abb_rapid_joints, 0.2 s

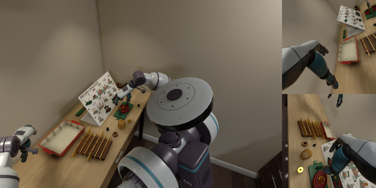R joints 83 60 -47 126 81 -71 -13, 614 -170 207, 21 -6 -98, 37 93 2, 44, tips 21 14 153, 21 103 155, 9 54 93. L joints 45 89 -7 119 86 -54 -9, 639 448 281, 27 13 -95, -80 59 -15, 119, tips 21 14 152, 30 -130 154, 6 -130 154. Torso joints 452. Base. Camera -61 406 1011, 51 -59 -63, -73 -68 6
T_ROB_R: MoveAbsJ [83.4,59.6,-46.9,126.2,80.5,-70.9,-12.8], vmax, fine, tool0;
T_ROB_R: g_MoveTo 44.3;
T_ROB_R: Set_thumb [21.1,13.8,153.3];
T_ROB_R: Set_index [21.3,103.0,154.7];
T_ROB_R: Set_middle [8.8,53.8,92.7];
T_ROB_L: MoveAbsJ [45.3,89.0,-7.1,119.2,86.2,-54.2,-8.5], vmax, fine, tool0;
T_ROB_L: g_MoveTo 119.0;
T_ROB_L: Set_thumb [21.4,13.5,151.9];
T_ROB_L: Set_index [29.9,-129.7,153.6];
T_ROB_L: Set_middle [5.8,-130.2,154.5];
Set_torso [451.8];
Set_base [0.0,0.0,0.0];

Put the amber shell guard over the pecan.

T_ROB_R: MoveAbsJ [81.9,57.6,-48.7,129.3,80.0,-71.1,-16.0], vmax, fine, tool0;
T_ROB_R: g_MoveTo 46.0;
T_ROB_R: Set_thumb [21.1,12.4,153.2];
T_ROB_R: Set_index [21.4,104.1,154.7];
T_ROB_R: Set_middle [8.8,53.8,92.8];
T_ROB_L: MoveAbsJ [45.3,88.9,-7.1,119.2,86.1,-54.3,-8.5], vmax, fine, tool0;
T_ROB_L: Set_thumb [21.3,13.5,151.9];
T_ROB_L: Set_index [29.9,-129.5,153.6];
T_ROB_L: Set_middle [5.8,-130.0,154.5];
Set_base [-0.1,-0.1,0.0];
